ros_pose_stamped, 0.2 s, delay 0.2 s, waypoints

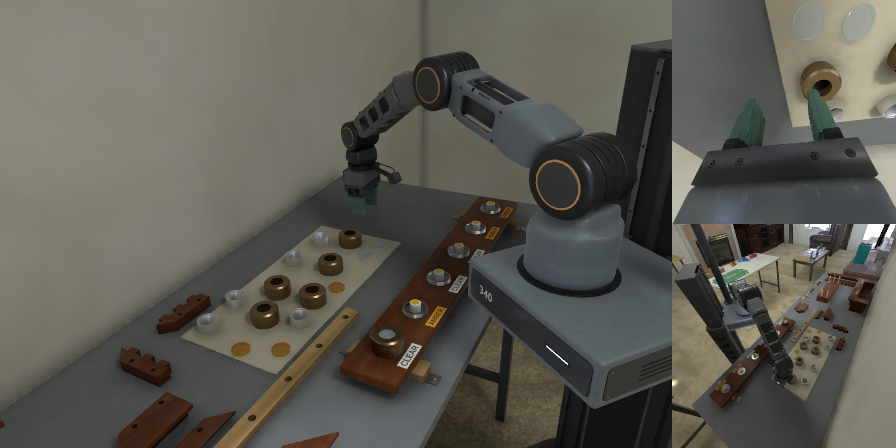R 176 -580 894, -1 1 -100, 79 62 0, 54. Base. Camera 657 584 1474, -29 -85 -45, -93 36 -6
pose: {position: {x: 0.1755, y: -0.5801, z: 0.8943}, orientation: {x: -0.437, y: -0.900, z: -0.002, w: 0.006}}
gripper: {position: 0.0543}
base: {forward: 0.0000, left: 0.0000, turn_left: 0.000}

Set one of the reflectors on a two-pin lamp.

pose: {position: {x: 0.2363, y: -0.5947, z: 0.8703}, orientation: {x: -0.439, y: -0.899, z: 0.001, w: -0.001}}
base: {forward: 0.0003, left: 0.0000, turn_left: 0.000}
